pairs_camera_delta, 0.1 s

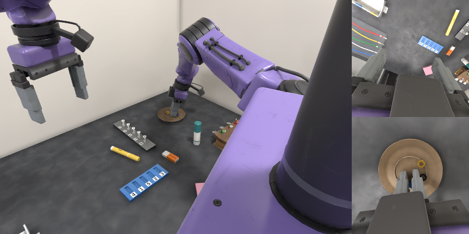R -11 -22 1013, -27 82 51, -9 -55 83, 11. L -231 -28 456, 0 84 55, 48 -48 73, 94. Base. Camera 560, 0 -84 -55

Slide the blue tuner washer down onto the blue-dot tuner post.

R: position x=+3 y=+2 z=+1 rotation rx=+0.0 ry=+0.0 rz=+0.1 | L: position x=+0 y=+0 z=+0
